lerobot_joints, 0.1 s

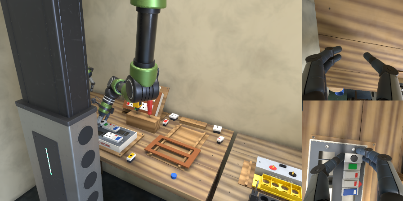R joints -54 -1 79 33 -89 30, 250 154 70, 12 41 -90, 96 18 21, 32, tips 0 -26 145, 12 16 144, -12 29 146. L joints 40 20 63 33 -105 58, 471 470 123, 0 0 -100, 9 -100 0, 53, tips 0 36 146, 12 -34 146, -12 -35 147. Torso joints 825. Base. Camera -527 -574 676, 80 44 -41, 49 -87 3
{"right_j1.pos": -54.5, "right_j2.pos": -0.6, "right_j3.pos": 79.2, "right_j4.pos": 33.1, "right_j5.pos": -88.6, "right_j6.pos": 29.7, "right_grip.pos": 25, "right_thumb_x.pos": 0.0, "right_thumb_y.pos": -25.9, "right_thumb_z.pos": 145.0, "right_index_x.pos": 11.5, "right_index_y.pos": 16.2, "right_index_z.pos": 144.0, "right_middle_x.pos": -11.5, "right_middle_y.pos": 29.1, "right_middle_z.pos": 146.4, "left_j1.pos": 39.8, "left_j2.pos": 19.9, "left_j3.pos": 62.9, "left_j4.pos": 33.3, "left_j5.pos": -105.4, "left_j6.pos": 57.8, "left_grip.pos": 42, "left_thumb_x.pos": 0.0, "left_thumb_y.pos": 35.8, "left_thumb_z.pos": 145.7, "left_index_x.pos": 11.5, "left_index_y.pos": -34.0, "left_index_z.pos": 146.3, "left_middle_x.pos": -11.5, "left_middle_y.pos": -35.1, "left_middle_z.pos": 146.9, "t1.pos": 824.9, "forward.pos": 0.0, "left.pos": 0.0, "turn_left.pos": 0.0}

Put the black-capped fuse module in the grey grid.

{"right_j1.pos": -54.4, "right_j2.pos": -0.8, "right_j3.pos": 79.5, "right_j4.pos": 33.0, "right_j5.pos": -88.7, "right_j6.pos": 29.8, "right_grip.pos": 25, "right_thumb_x.pos": 0.0, "right_thumb_y.pos": -25.9, "right_thumb_z.pos": 145.0, "right_index_x.pos": 11.5, "right_index_y.pos": 17.0, "right_index_z.pos": 143.9, "right_middle_x.pos": -11.5, "right_middle_y.pos": 30.7, "right_middle_z.pos": 147.5, "left_j1.pos": 39.8, "left_j2.pos": 19.9, "left_j3.pos": 62.9, "left_j4.pos": 33.3, "left_j5.pos": -105.4, "left_j6.pos": 57.9, "left_grip.pos": 42, "left_thumb_x.pos": 0.0, "left_thumb_y.pos": 36.0, "left_thumb_z.pos": 145.8, "left_index_x.pos": 11.5, "left_index_y.pos": -34.3, "left_index_z.pos": 146.3, "left_middle_x.pos": -11.5, "left_middle_y.pos": -35.5, "left_middle_z.pos": 146.8, "t1.pos": 824.8, "forward.pos": -0.1, "left.pos": 0.0, "turn_left.pos": 0.0}
